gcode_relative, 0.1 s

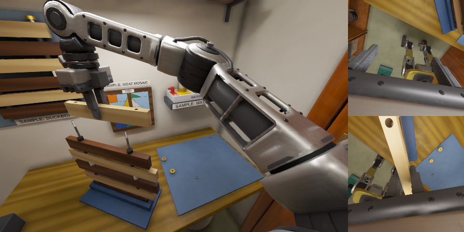R 498 -32 422, 0 -1 -100, 68 -73 0, 18. L 330 220 446, 0 0 -100, 0 -100 0, 110. Base. Head -32 29. Camera 117 -48 580, 74 -47 -48, -53 -85 0

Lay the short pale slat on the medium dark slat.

T1 G91 G1 X5.3 Y11.2 Z1.2 A0.1 B0.4 C-0.7 S0.0
